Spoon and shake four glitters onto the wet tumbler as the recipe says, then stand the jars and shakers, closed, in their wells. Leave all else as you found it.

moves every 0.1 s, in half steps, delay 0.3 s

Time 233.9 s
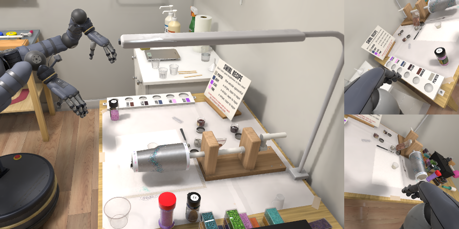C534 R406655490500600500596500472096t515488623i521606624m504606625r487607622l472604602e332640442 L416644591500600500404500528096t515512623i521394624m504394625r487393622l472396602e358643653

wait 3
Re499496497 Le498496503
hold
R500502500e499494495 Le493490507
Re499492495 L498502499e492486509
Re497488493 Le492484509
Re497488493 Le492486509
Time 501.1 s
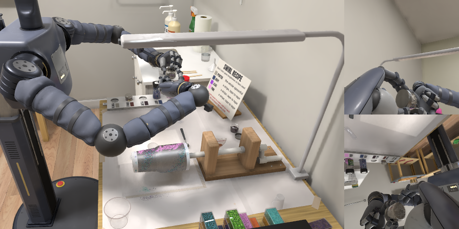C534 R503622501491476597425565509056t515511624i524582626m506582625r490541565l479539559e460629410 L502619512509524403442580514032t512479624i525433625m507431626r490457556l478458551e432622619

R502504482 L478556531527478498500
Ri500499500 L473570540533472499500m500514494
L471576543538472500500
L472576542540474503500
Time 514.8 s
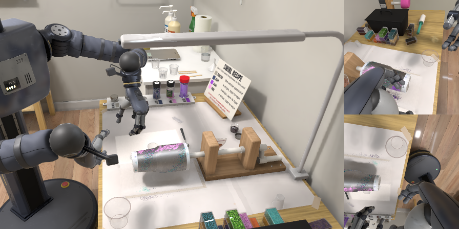C534 R457633416522521595471595485054t515512624i524581626m506581625r490541566l479539559e376617368 L466647457459590485423475559056t515489624i524418625m506418625r490460566l479461560e465624555

R505502503 L503502502 B539502561
B543503567
B547503572
B549503574
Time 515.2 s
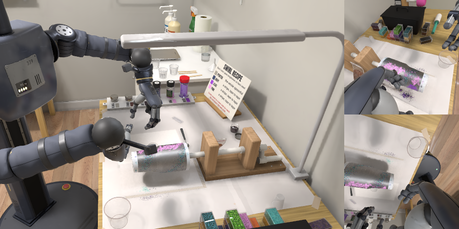C534 R481633427507521597474595481054t515512624i524581626m506581625r490541566l479539559e407617368 L484647469461590479415475547056t515489624i524418625m506418625r490460566l479461560e466624567

L502500501 B550504577
B550504577
B549503574
B546503569
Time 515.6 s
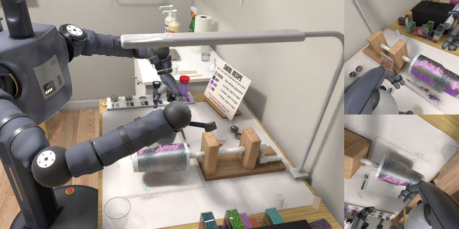C534 R508634447487521597478595476054t515512624i524581626m506581625r490541566l479539559e453617376 L502647489466590472408474529056t515489624i524418625m506418625r490460566l479461560e465624583

B542503566
B538503559
B533502549
L498500499 B526502538
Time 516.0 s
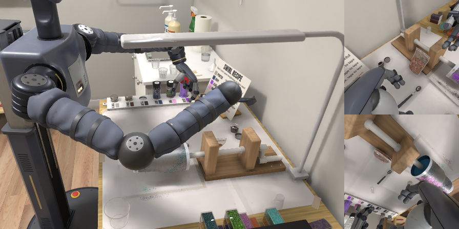C534 R535634479463521591484595471054t515512624i524581626m506581625r490541566l479539559e495617394 L519648519474590464403474505056t515489624i524418625m506418625r490460566l479461560e461624598

R498498496 B519501528
L496498495 B512501518
R497496493 L496496495
hold
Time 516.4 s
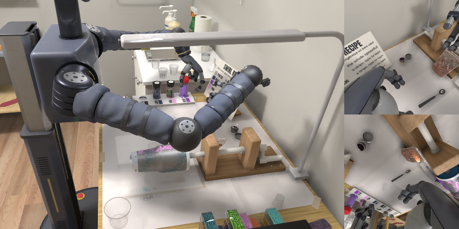C534 R545634497453521586488595470054t515512624i524581626m506581625r490541566l479539559e517617408 L525648534479590461404474493056t515489624i524418625m506418625r490460566l479461560e457624607

R497498498
hold
hold
hold
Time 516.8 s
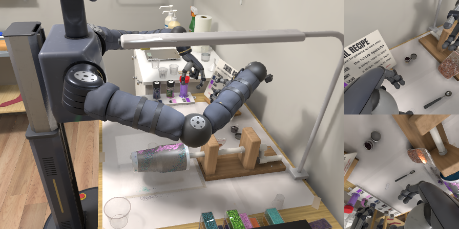C534 R547633499451521585489595470054t515512624i524581626m506581625r490541566l479539559e518617409 L526647536480590461404474492056t515489624i524418625m506418625r490460566l479461560e457624607

L500500500
hold
hold
hold
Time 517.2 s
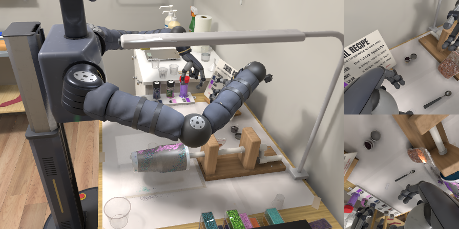C534 R547634499451521585489595470054t515512624i524581626m506581625r490541566l479539559e518617409 L526647536480590461404474491056t515489624i524418625m506418625r490460566l479461560e457624607

R506506501496496495500 B500500500
R512516503493492489500
R521528508491484480500
R529538511486478473500
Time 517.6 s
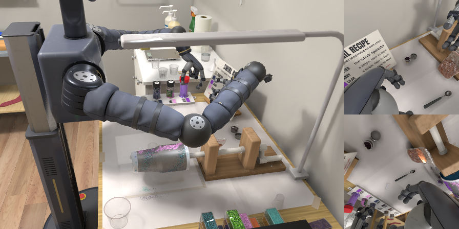C534 R547634499451522584489595469054t515512624i524581626m506581625r490541566l479539559e519616410 L526647536480590461404475491056t515489624i524418625m506418625r490460566l479461560e457624607

R533542511483476466500
R535546512481476465500
R535546512481476465500
R532546513481474465500
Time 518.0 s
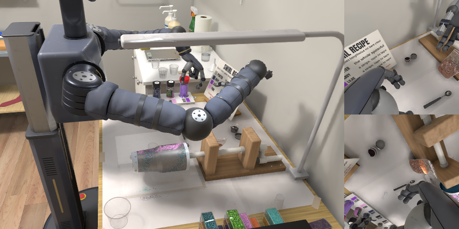C534 R553643501445541573514590460054t515512624i524581626m506581625r490541566l479539559e521613418 L526647536480590461404474491056t515489624i524418625m506418625r490460566l479461560e457624607

R532546513482474463500
R532548513482476463500
R532548513481476465500
R532548513481474465500
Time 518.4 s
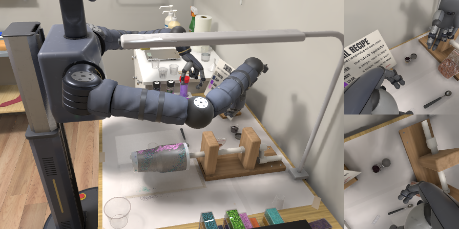C534 R560654503446564554545577454054t515512624i524581626m506581625r490541566l479539559e522611427 L526647536480590461404475491056t515489624i524418625m506418625r490460566l479461560e457624607

R531548514482474463500
R531548514484476465500
R530550512483476466500e497504524
R530550512481474465500
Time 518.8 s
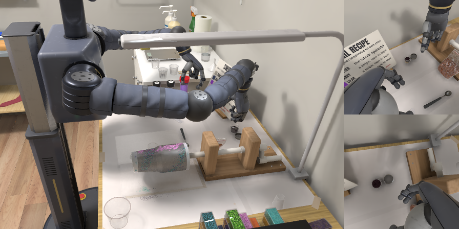C534 R568665505457584534572554457054t515512624i524581626m506581625r490541566l479539559e521611434 L526647536480590461404475491056t515489624i524418625m506418625r490460566l479461560e457624607

R529548513482474463500
R528550512484476465500
R527550509483476466500
R524546510484478469500
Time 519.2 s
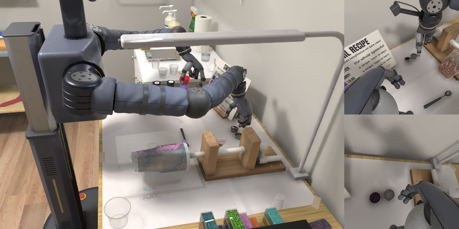C534 R576677507476596515590528467054t515512624i524581626m506581625r490541566l479539559e520613440 L526647536480590461404475491056t515489624i524418625m506418625r490460566l479461560e457624607

R518534509489484477500
R513522506493490484500
R506510501
R500504500499498497500
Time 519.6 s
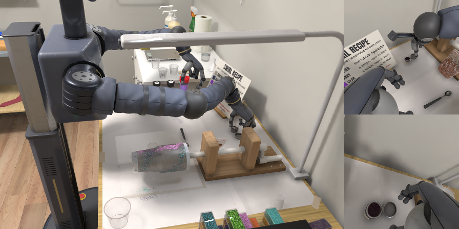C534 R581686508495600502598506480054t515512624i524581626m506581625r490541566l479539559e519617444 L526647536480590461404475491056t515489624i524418625m506418625r490460566l479461560e457624607

hold
hold
R500504500
R500510500
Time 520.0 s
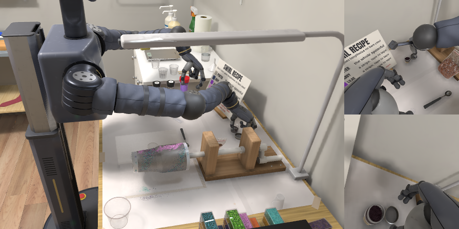C534 R583688509500600500599500484054t515512624i524581626m506581625r490541566l479539559e518618445 L526647536480590461404475491056t515489624i524418625m506418625r490460566l479461560e457624607

R500518500
R499524502
R499528502
R500528500e495508511
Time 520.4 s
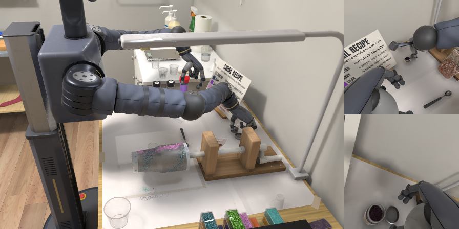C534 R583690509500600500599500483054t515512624i524581626m506581625r490541566l479539559e518620445 L526647536480590461404475491056t515489624i524418625m506418625r490460566l479461560e457624607

R500520500
R500512500
hold
hold
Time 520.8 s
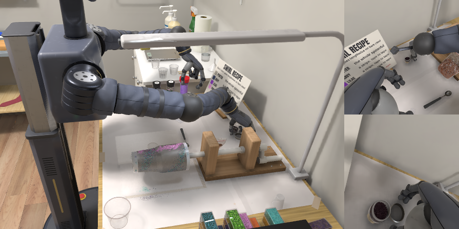C534 R583696509500600500599500483054t515512624i524581626m506581625r490541566l479539559e517622448 L526647536480590461404474491056t515489624i524418625m506418625r490460566l479461560e457624607

Rt500504500i500496500m500496500
Rt500505500i500495500m500495500
Rm500495500
Rt500504500i500495500m500495500
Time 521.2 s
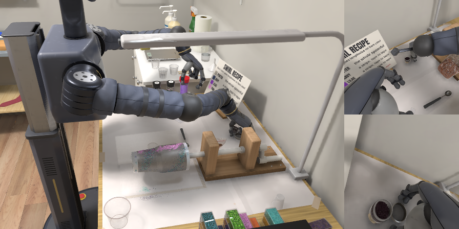C534 R583696509501600500599499483053t515513624i524581626m506581625r490541566l479539559e517622448 L525647536480590461404475491056t515489624i524418625m506418625r490460566l479461560e457624607

Rt500504500i500494500m500495500
Rt500504500i500494500m500495500
Rt500504500i500494500m500495500
Rt500504500i500493499m500495500
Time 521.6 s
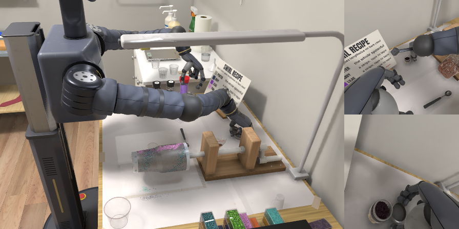C534 R583696509501600500599500483041t515517624i524575626m506573625r490541566l479539559e517622448 L525647536480590461404475491056t515489624i524418625m506418625r490460566l479461560e457624607

Rt499500500i500493499m500499500
Ri500494500m500501500
Rt500504499i499499500m500497499
Rt501511498i499497499m500494498r500500498l500501498
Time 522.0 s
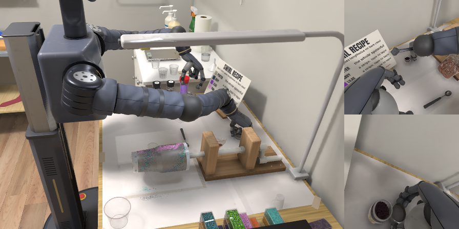C534 R583696509500600500599500483036t515518624i524569625m506570625r490541566l479539559e517622448 L525647536480590461404475491056t515489624i524418625m506418625r490460566l479461560e457624607

Rt502517497i499494498m500492498r500500497l501500497
Rt501517497i499493498r500500497l501500497
Ri499492498m500492498r500500497l501501497
R500498500r500500497l501501498
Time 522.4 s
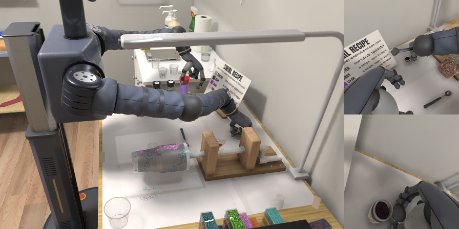C534 R583696509500600500599500483034t515520624i524569625m506569625r490540563l479539557e517622448 L525647536480590461404475491056t515489624i524418625m506418625r490460566l479461560e457624607

R500490500l500500498
R501480498r500501497l500500498
R501472498
R498476499r500501497l500501498
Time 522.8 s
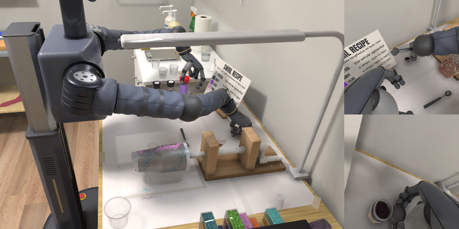C534 R583695509500600500599500483034t515520624i524568625m506569625r490540560l479540554e517622447 L526648536480590461404474491056t515489624i524418625m506418625r490460566l479461560e457624607

R500482500
hold
Rt502516497r500501499l500501499
hold
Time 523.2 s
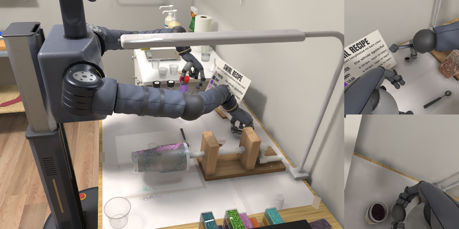C534 R583691509500600500599500483034t515520624i524568625m506569625r490541557l478541552e518619446 L525647536480590461404475491056t515489624i524418625m506418625r490460566l479461560e457624607

R498500499
hold
R500498500
R497488501507500497500 L505496499495498504500
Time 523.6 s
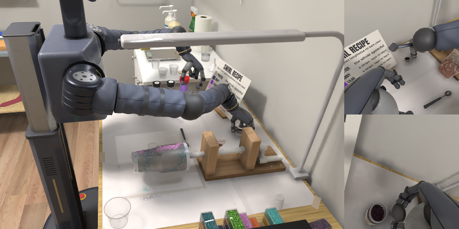C534 R583690509500600500599500483034t516520624i524568625m506569625r490542556l478542551e518619446 L526647536480590461404475491056t515489624i524418625m506418625r490460566l479461560e457624607

R491476499515498495500 L512490496490494508500
R484458495529494492500 L522482490484488514500
R479442496538492488500 L531478488480484521500
R476430497543490487500e506482398 L534476486476482523500
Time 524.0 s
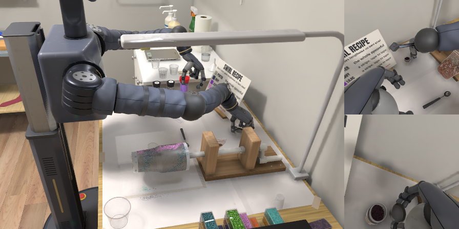C534 R582688509502600505599499484034t516520624i524568625m506569625r490542556l478542551e519618441 L527646536478588457405471490056t515489624i524418625m506418625r490460566l479461560e458624607

R473428498546490486500e498488403 L536474487474482524500
R473428498546490486500e489502407 L537474490474482524500
R473430498546490486500e484510415 L538474488475480525500
R473432498546490486500 L536474487475480525500
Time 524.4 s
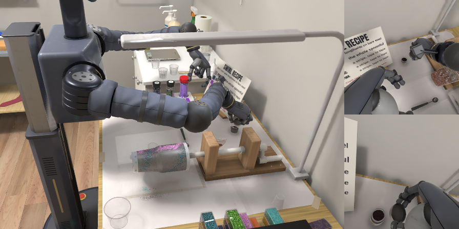C534 R577673510511593536599492489034t516520624i524568625m506569625r490542556l478542551e521615420 L534641532471574439413453485056t515489624i524418625m506418625r490460566l479461560e465624602

R475432499547490484500 L536474487474482524500
R474432500547490484500 L536474491474480524500
R474432500546490486500 L535474493475480525500
R476432502547490484500e469546462 L534474495475480525500
